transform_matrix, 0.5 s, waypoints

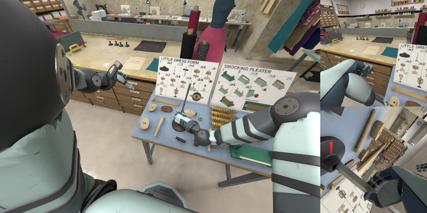R 526 4 124, 95 4 -31, -4 100 -1, 8, tips 11 28 104, 20 49 105, 6 49 105, -8 36 47. L 481 262 321, 51 -50 -70, -71 -71 -1, 81, tips 13 10 103, 18 -89 104, 3 -89 105, -11 -90 102. Base. Head 15 49. Camera 129 22 614, 64 18 -75, 27 -96 0
right matrix: -0.314 -0.042 0.949 0.526 -0.023 0.999 0.037 0.004 -0.949 -0.010 -0.314 0.124; gripper: 0.008; thumb: 0.011 0.028 0.104; index: 0.020 0.049 0.105; middle: 0.006 0.049 0.105; ring: -0.008 0.036 0.047
left matrix: 0.494 -0.707 0.506 0.481 -0.499 -0.708 -0.500 0.262 0.712 -0.006 -0.702 0.321; gripper: 0.081; thumb: 0.013 0.010 0.103; index: 0.018 -0.089 0.104; middle: 0.003 -0.089 0.105; ring: -0.011 -0.090 0.102
base: 0.000 0.000 0.000
head: 0.270 0.848

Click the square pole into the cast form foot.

right matrix: -0.316 -0.041 0.948 0.525 -0.028 0.999 0.034 0.002 -0.948 -0.016 -0.316 0.122; gripper: 0.000; thumb: 0.014 0.055 0.091; index: 0.018 0.037 0.100; middle: 0.004 0.036 0.099
left matrix: 0.495 -0.707 0.506 0.481 -0.499 -0.708 -0.500 0.262 0.711 -0.005 -0.703 0.322
